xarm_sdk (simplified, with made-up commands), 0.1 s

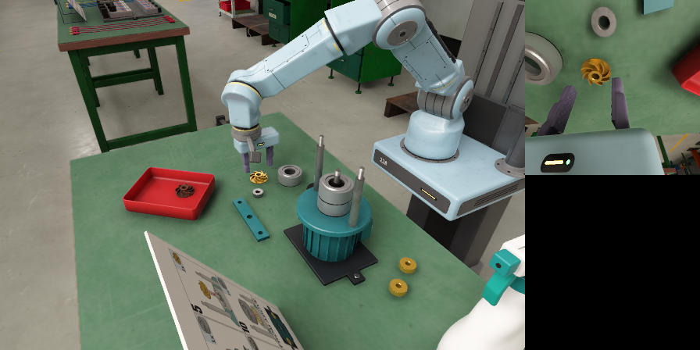R 632 -51 868, -1 0 -100, 100 1 -1, 52. Camera 901 626 1364, -33 -74 -58, -90 43 -2
arm.set_servo_cartesian([632.3, -51.0, 868.0, -179.6, -0.2, 90.5])
arm.set_gripper_position(611)

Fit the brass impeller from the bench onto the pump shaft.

arm.set_servo_cartesian([632.3, -51.0, 851.0, -179.5, -0.2, 90.0])
